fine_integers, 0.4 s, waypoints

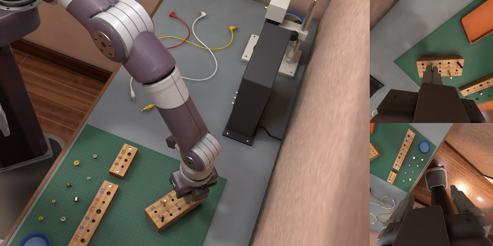R 348 40 315, 0 0 -100, 0 -100 0, 94. L 520 425 79, 0 0 -100, 0 -100 0, 5. Camera 847 184 1022, -46 28 -84, 39 92 9
34787,3968,31533,31391,14,-38,9400,52024,42487,7881,31384,8,-42,493

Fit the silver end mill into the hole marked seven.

34810,4028,31514,31403,15,-17,9400,49777,42008,9734,31404,14,-20,10
